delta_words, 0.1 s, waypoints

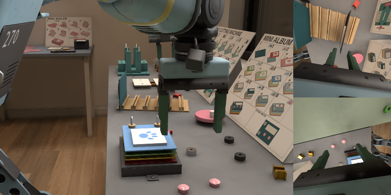R 80 203 527, 0 100 -1, -99 0 -11, 87. L 70 178 1055, 7 100 0, 99 -7 -10, 34. Base. Camera 348, 0 27 96, 100 0 0

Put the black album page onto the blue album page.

R right 0 tipaway 0 L right 2 down 7 near 1 tipleft 1 B500500500
